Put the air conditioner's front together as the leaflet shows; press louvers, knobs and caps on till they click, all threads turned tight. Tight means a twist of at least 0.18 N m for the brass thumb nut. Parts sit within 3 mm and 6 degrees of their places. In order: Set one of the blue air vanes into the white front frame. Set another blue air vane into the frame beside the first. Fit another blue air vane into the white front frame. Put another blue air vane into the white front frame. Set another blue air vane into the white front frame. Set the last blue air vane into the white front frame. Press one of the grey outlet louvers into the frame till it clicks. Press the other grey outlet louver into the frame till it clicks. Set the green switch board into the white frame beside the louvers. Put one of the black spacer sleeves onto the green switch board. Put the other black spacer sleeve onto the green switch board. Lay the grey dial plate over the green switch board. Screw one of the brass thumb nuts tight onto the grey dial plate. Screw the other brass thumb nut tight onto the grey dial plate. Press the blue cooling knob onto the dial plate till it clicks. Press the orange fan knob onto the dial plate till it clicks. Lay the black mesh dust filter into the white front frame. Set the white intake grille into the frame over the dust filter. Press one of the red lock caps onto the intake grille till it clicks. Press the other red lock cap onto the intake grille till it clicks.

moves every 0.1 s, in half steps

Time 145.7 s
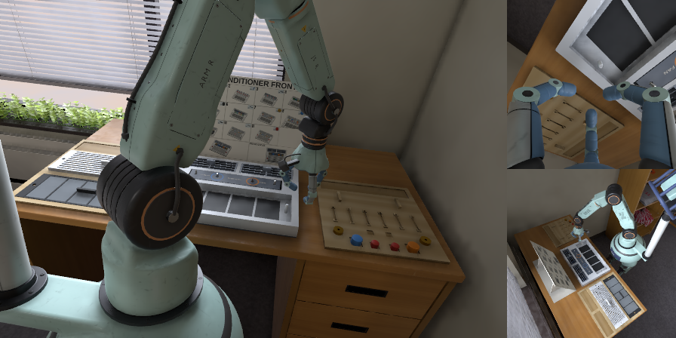C533 R543621407500600500491500600040t500467636i523513632m478513632e495492375

R553500464500494500500t500505497
R556502465499494498500t500504499
R553506467499492498500
R549510469500492500500
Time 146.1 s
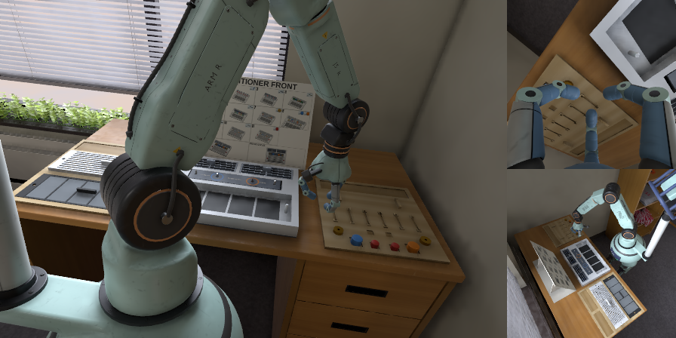C533 R554622400500600500485500599037t500473633i523514632m477513633e502494374

R545516470500492500500
R539522476499494498500
R531526481
R522528486
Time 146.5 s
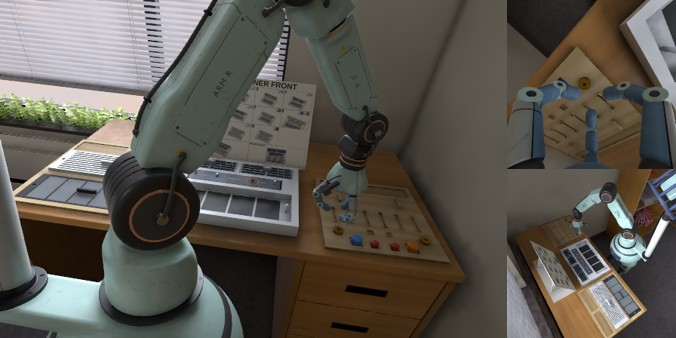C533 R563626394500600500481500598037t500474633i523514632m477513633e509498374

R514528492
R508526495
R505524497
R502518499
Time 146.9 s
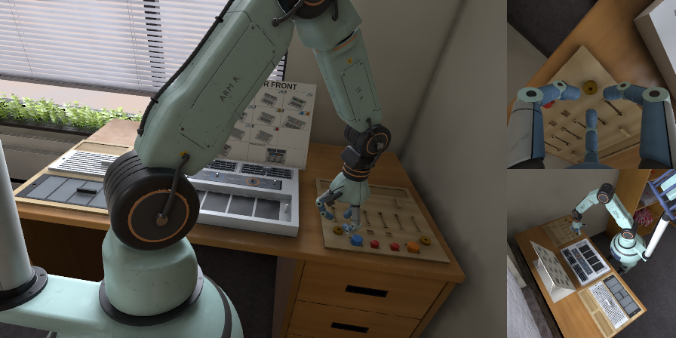C533 R565632393500600500481500598037t500474633i523514632m477513633e513501375

R500512500
R500506500
R500502500
hold
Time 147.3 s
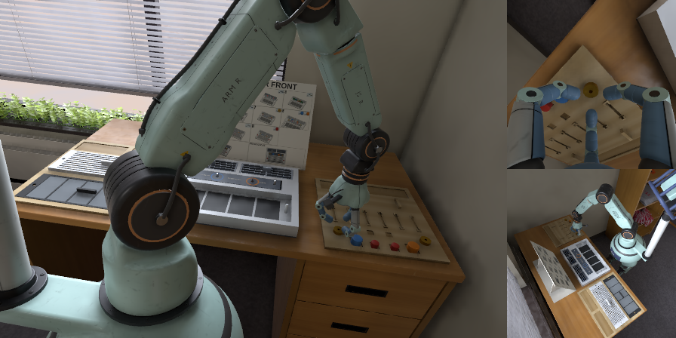C533 R565634393500600500481500598037t500474633i523514632m477513633e514502376

hold
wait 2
R500506500
R500514500501500502500
R500524500
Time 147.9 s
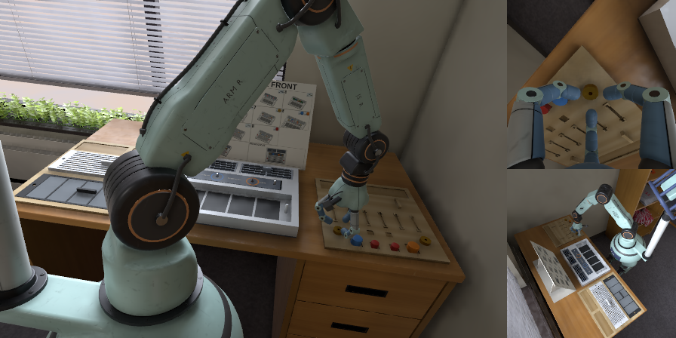C533 R565636393500600500481499598037t500474633i523514632m477513633e515503376

R501530497
R499524498
R499514498
R500506500
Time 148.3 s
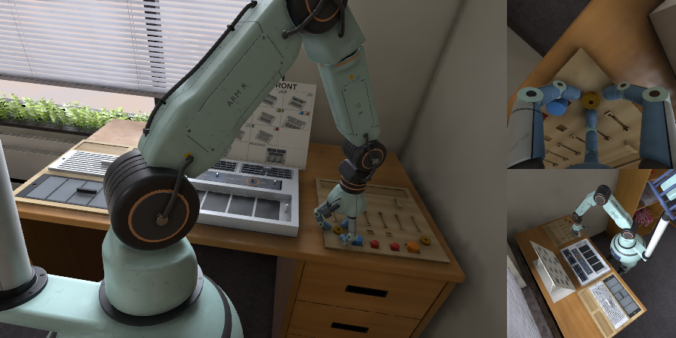C533 R565640392500600500481500598037t500474633i523514632m477513633e518506377

R500502500501500502500
hold
hold
Rt500504500i496497500m504497500
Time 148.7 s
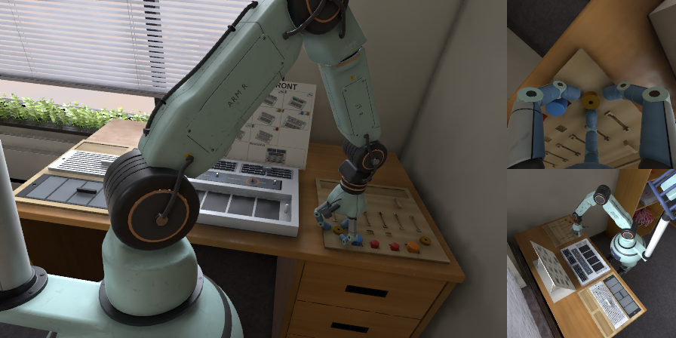C533 R565640392499600501481499598036t500474633i523514632m477513633e518506377

hold
Rt500504500i496497500m504498500
Rt500503500i496498500m505498500
R500502500t500503500i496498500m505498500
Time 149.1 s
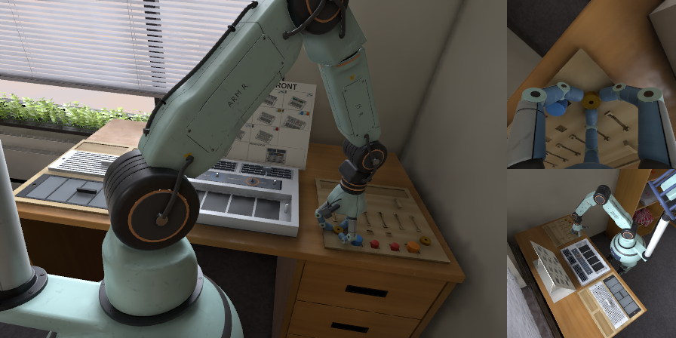C533 R565641392499600501481499598025t500479632i518510633m482510633e518506377

Rt500503500i496498500m501500500
Rt500503500i498499500m499500500
Rt500499500m501499500
Rt500501499i497498498m505497498
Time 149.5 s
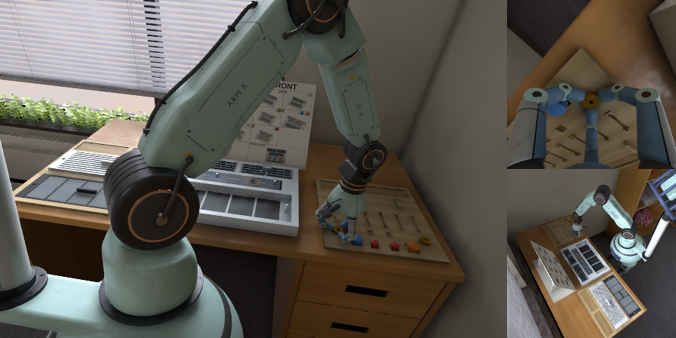C533 R565641392499600501481499598023t500480632i517510633m482510633e518506377

Rt500502498i495497497m506496497
hold
R500500500
Ri496498498m505498498
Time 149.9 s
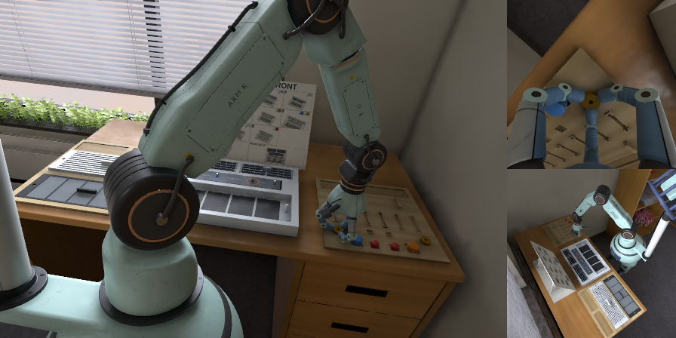C533 R565641392499600501481499598022t500480632i516509632m483509632e518506377

hold
hold
R500494500
R500484500
R497466499
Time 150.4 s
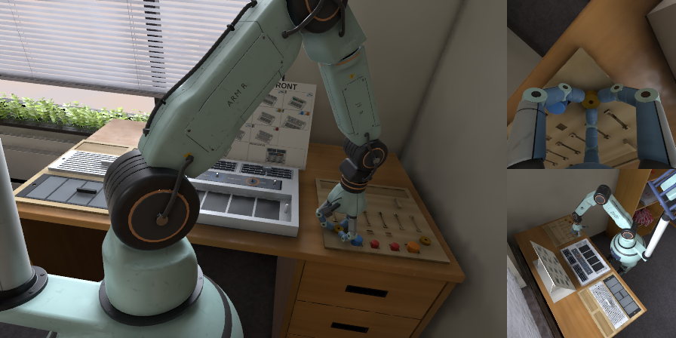C533 R565639392499600501481499598022t500480632i516509632m484510632e517505377

R494452501500498500500
R479436508500490500500
R461430517498476501500
R440446528497452499500
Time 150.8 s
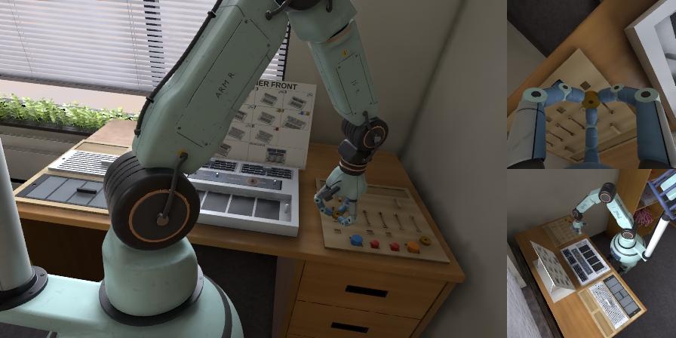C533 R561626394499600501473499596022t500480632i516509632m484510632e508497374

R422472537499430498500
R409490543500422500500
R405498545500422500500
R401500545500420500500
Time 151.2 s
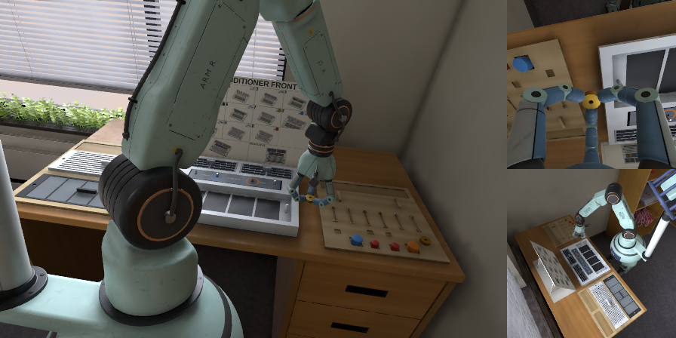C533 R542622403500600500426500567022t500480632i516509632m484510632e495492374

R403500544498422501500
R401500545498422501500
R401500545501422502500
R401500545501422502500
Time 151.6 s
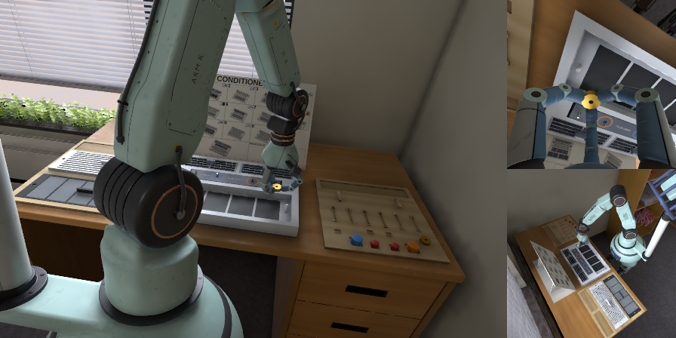C533 R520622413501600499401501514022t500480632i516509632m484510632e485489375

R401500545500422500500
R401502545500422500500
R401502545499420503500
R400500548499420503500
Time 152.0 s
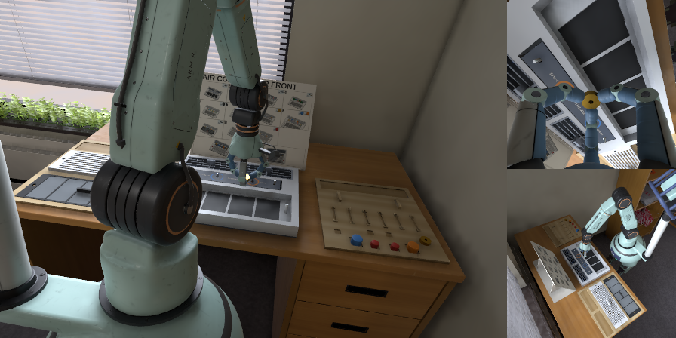C533 R499623422501600499411501455022t500480632i516509632m484510632e477488377

R402500547499422503500
R404500546501424502500
R405500545500426500500
R416502539500430500500
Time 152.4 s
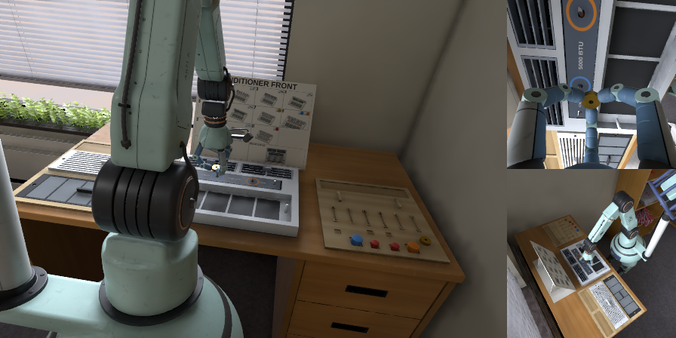C533 R477623432502600499451500413022t500480632i516509632m484510632e471490381

R431504534499440503500i496497498m504497497
R446510527499454503500
R460516518501468502500
R477518512501484502500
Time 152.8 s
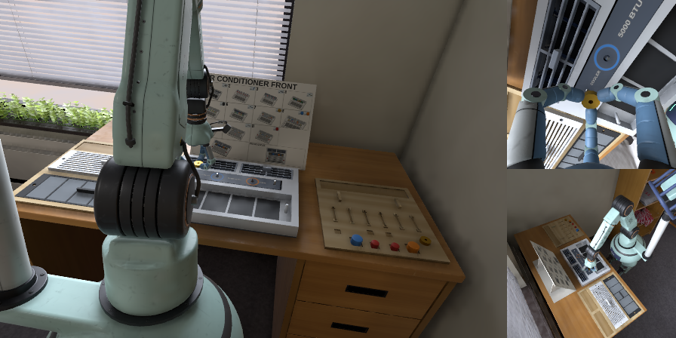C533 R465625438501600500485500401022t500480632i516509632m484509632e467492385

R490518506
R497512502
hold
hold
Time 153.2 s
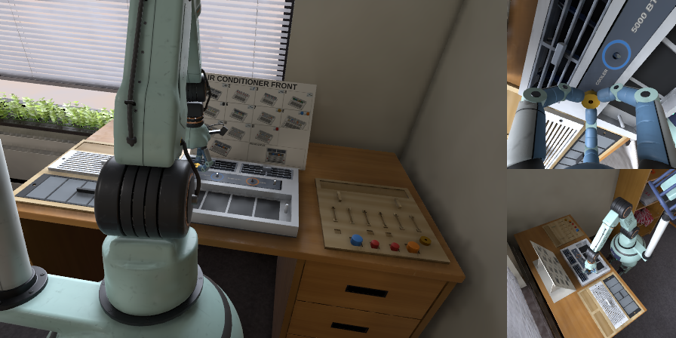C533 R464627439501600500487500401022t500480632i516508632m484509632e467494388

hold
hold
R502502499
R501504497499498498500
R501506497
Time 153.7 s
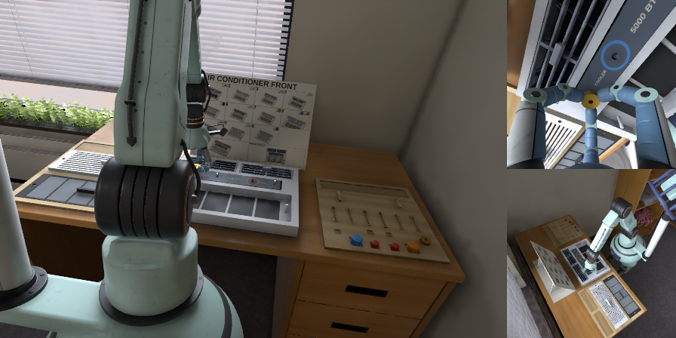C533 R464628438501600499488499401022t500480632i516508632m484509632e467494388

R501508497
R502510499
R500510500
R500510500
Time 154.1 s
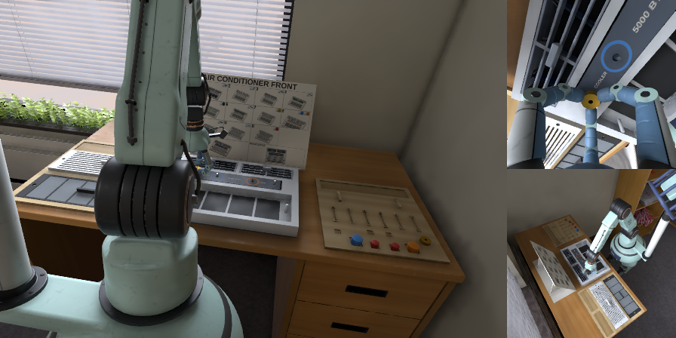C533 R464630438501600499488499401021t500480632i516508632m484509632e466495389

R500508500
R500506500
R500498500
hold
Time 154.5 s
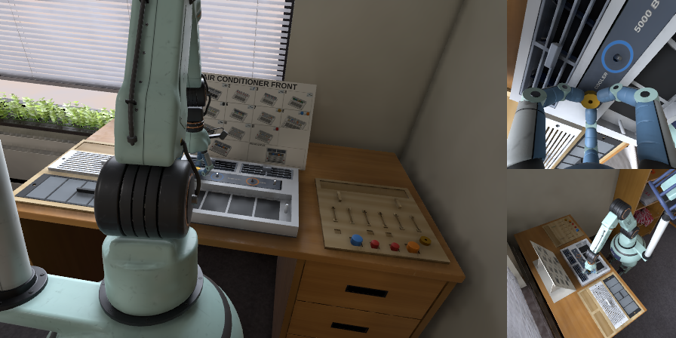C533 R464631438501600499488499401021t500480632i516508632m484509632e466495390

hold
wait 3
R500500500500528500500i496498497
R500500500500558500500
R500500500500580500500i495498497
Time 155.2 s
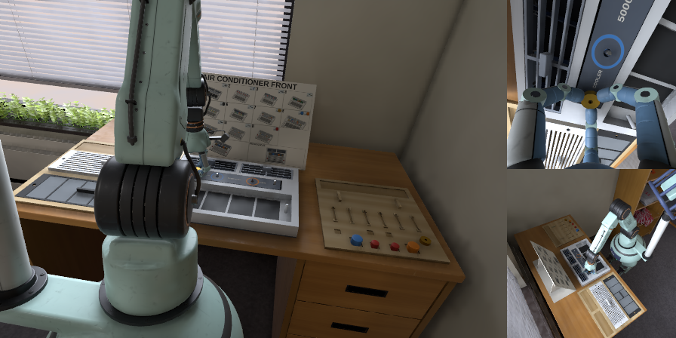C533 R464631438501600499467499406021t500480632i516508632m484509632e466495390

R500500500500594500500
R502498499500602500500
R502500499500604500500
R500500500500606500500
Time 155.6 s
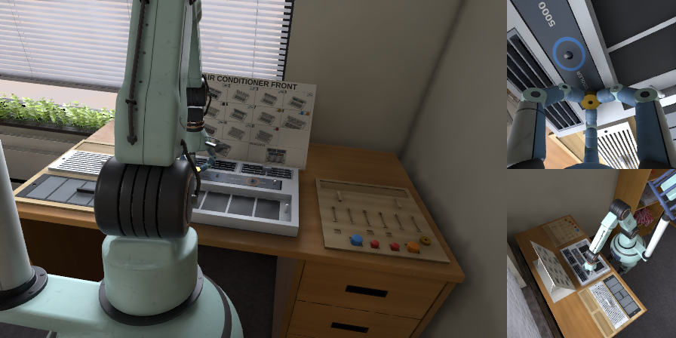C533 R464631438501600498408500462022t500480632i515509632m483509632e467495390

R502498499500606500500
R502500499500604500500
R502500499500604500500i496497497m506496497
R502500499502604499500
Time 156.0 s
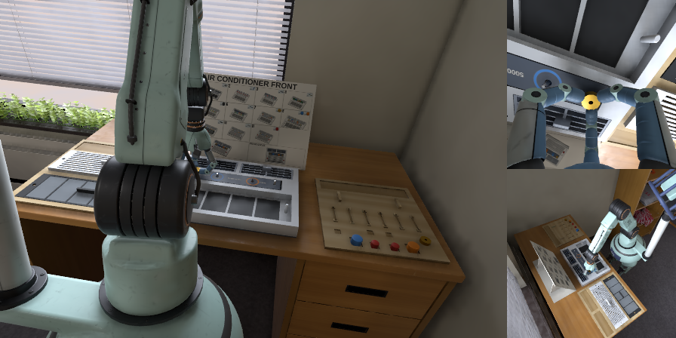C533 R464631438500600498408501539022t500480632i515509632m483510632e467496391

R501500497502602499500m505496497
R501498497502604499500
R501500497500604500500
R501500497500604500500m505495497
